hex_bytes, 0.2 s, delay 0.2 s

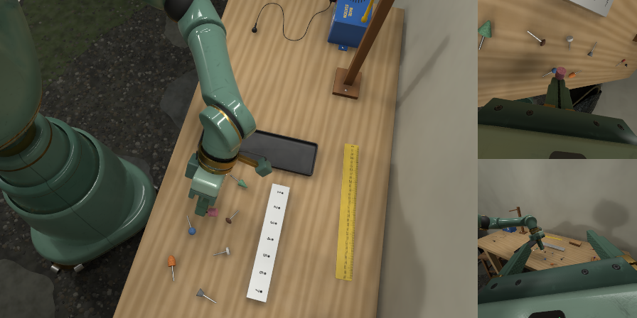R -390 402 43, 99 7 15, 16 -26 -95, 110. L -63 687 201, -25 87 -42, -23 -47 -85, 2. Camera 1573, 1 91 41, 100 -1 0

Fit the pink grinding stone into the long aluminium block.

8008008008008008000008C7839836767929953FF5
